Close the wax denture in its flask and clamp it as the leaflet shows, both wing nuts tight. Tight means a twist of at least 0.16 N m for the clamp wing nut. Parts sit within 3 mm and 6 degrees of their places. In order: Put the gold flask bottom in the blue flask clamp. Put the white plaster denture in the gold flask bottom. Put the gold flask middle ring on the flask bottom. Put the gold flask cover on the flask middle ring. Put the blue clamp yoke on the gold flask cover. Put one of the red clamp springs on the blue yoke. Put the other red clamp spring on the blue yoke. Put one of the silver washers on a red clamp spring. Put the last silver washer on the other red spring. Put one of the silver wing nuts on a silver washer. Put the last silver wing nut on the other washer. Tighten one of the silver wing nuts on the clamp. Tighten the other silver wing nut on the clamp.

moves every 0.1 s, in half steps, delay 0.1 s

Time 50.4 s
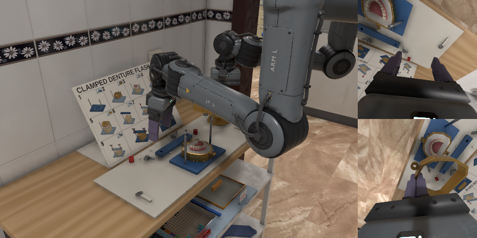C526 R541609499501600501400501505006e626568496 L487613461489599511461506408078e548569382

R467568462 L417538417507486506500
R481586478 L435532434505490504500
R491592489 L455524454503494503500
R497576497 L475514478501496502500
R498554501
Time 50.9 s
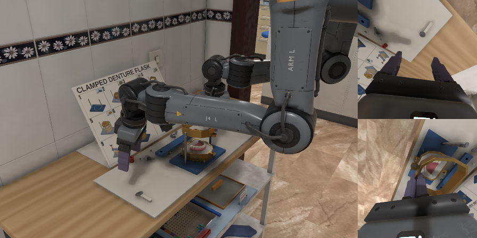C526 R531629487501600500400501505006e619569485 L465623438482597516474511404078e555569387

R499528502
hold
hold
hold
hold
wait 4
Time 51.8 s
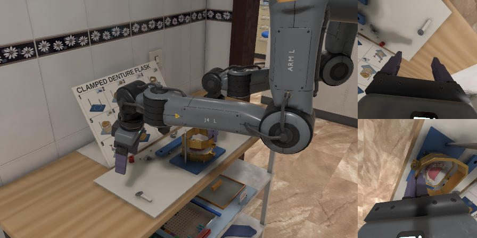C526 R531636487501600500400501505006e618569481 L464624437482597516475511404078e554569387

R498498501
hold
R498496501
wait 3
R499502502
R499506502
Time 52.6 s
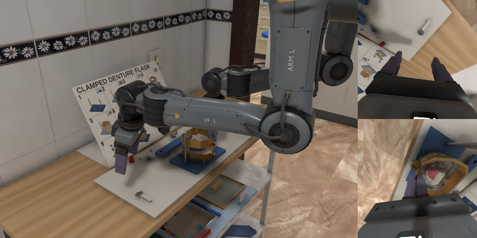C526 R531636487501600500400501505006e618569481 L464624437482597516475511404078e554569387

R498508499
R498508499
R498508501501500504500
R499508502
R500508500
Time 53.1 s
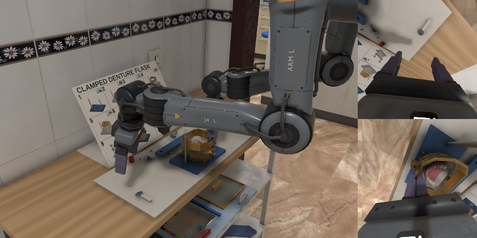C526 R531639488500600500400500505006e618569480 L464624437482597516475511404078e554569387

R498508499
R500508500500502500500
R500508500
R499508502
R499506502
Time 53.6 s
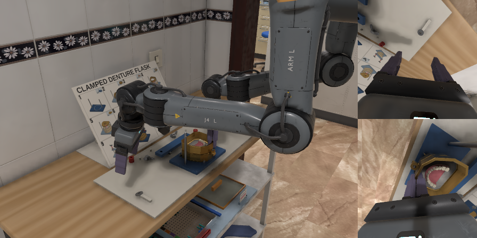C526 R531642487500600500400500505006e617569479 L464624437482597516475511404078e554569387

hold
R500502500
hold
hold
R500498500
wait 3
R500500500500500500513
hold
hold
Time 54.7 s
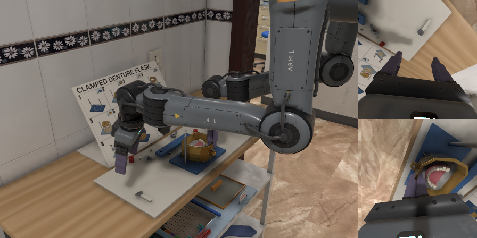C526 R531643487500600500400500505006e617569478 L464624437482597516475511404078e554569387

hold
R500500500
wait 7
R502462501
R501424504500502500500
R505408520500512500500
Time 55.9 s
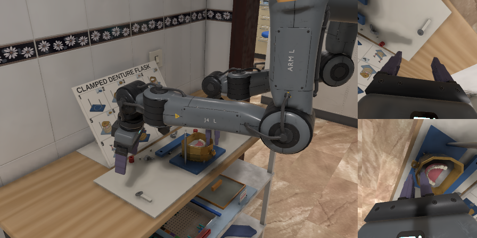C526 R531637487500600500400500505019e618569480 L464624437482597516475511404078e554569387

R508408538500524500500
R515438566500534500500
R520474593499542498500
R525506613499552498500
R529528635502562499500
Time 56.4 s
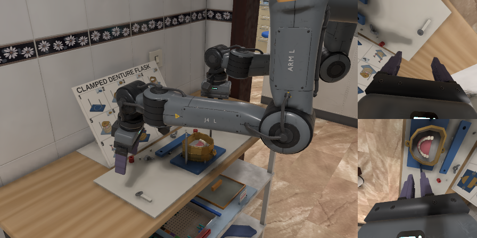C526 R533621500499600499404500529019e621569490 L464624437482597516475511404078e554569387

R500502500500500500500
R500498500
hold
L500500500
hold
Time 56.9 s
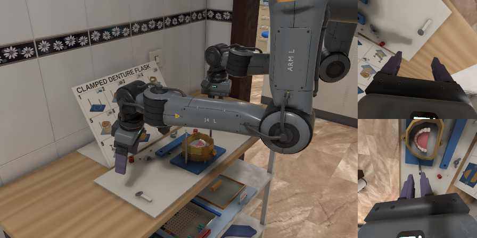C526 R534621505499600499406500535019e621569490 L464624437482597516475511404078e554569387

R499498502500500500533
R503484511500502500500
R506474529501508498500
R514496562502522499500
R520526593500536500500
R524546606500548500500
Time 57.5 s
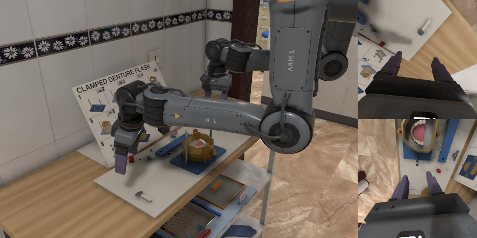C526 R536618512500600500409500542052e621569493 L464624437482597516475511404078e554569387

R524554615501558498500
R525556619502564499500
R525558619502564499500
R527560611502558499500
R524558600502548501500
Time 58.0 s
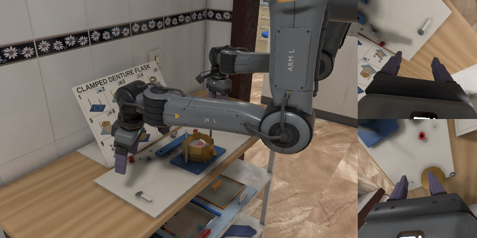C526 R542633544501600499444501583052e609568490 L464624437482597516475511404078e554569387

R516554571502530501500
R508548540502514499500
R502528515502506499500
R501508504
hold
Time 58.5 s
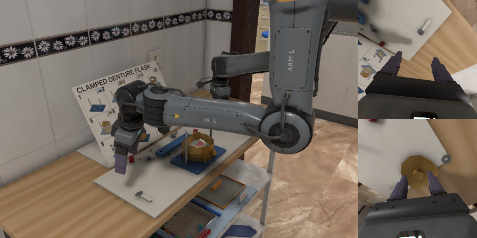C526 R546646560501600499467501595052e596564494 L464624437482597516475511404078e554569387

hold
hold
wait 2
R500506500499498502500
R500514500
R500520500
